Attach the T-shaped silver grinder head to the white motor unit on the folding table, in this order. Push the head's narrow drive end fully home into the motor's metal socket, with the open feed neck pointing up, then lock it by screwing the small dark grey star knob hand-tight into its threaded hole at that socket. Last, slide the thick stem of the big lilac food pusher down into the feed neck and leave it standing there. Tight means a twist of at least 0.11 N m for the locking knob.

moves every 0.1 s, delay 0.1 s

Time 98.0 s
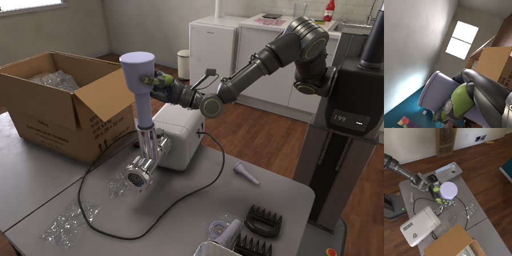C534 R468561406422460453448502585070t516504614i524592612m506588614r488586611l472583597e579542423

R502515500
R501521500499500500500
R501526500
R501529500
R501531500
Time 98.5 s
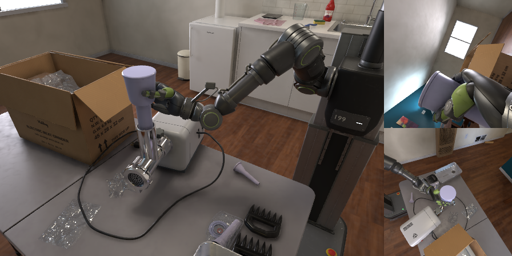C534 R468572406422459453448503585070t516504614i524592612m506588614r488586611l472583597e576546421

R501531500e490520491
R502528500
R502524500
R502519500
R500519499i499476501r500495500l497499501
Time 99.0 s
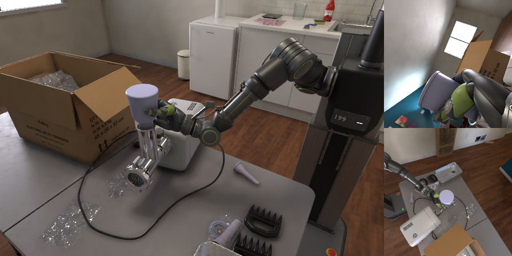C534 R468585407422459453448502585070t516504614i524592612m506588614r488586611l474584597e571554418

R499511496
R501506497l497497501
hold
R502500497
Ri499477501l499500500
